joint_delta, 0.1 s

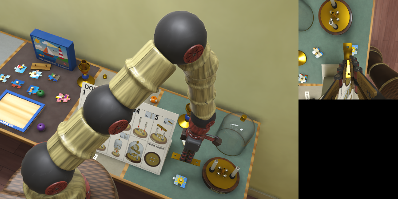R joints 53 47 -12 127 -2 19 -134, 326 -392 168, -2 1 -100, -99 13 2, 7. Torso joints 388. Base. Camera -266 -241 1245, 61 3 -79, 15 -98 9

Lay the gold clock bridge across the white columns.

R532527491427510549464493 B500500500
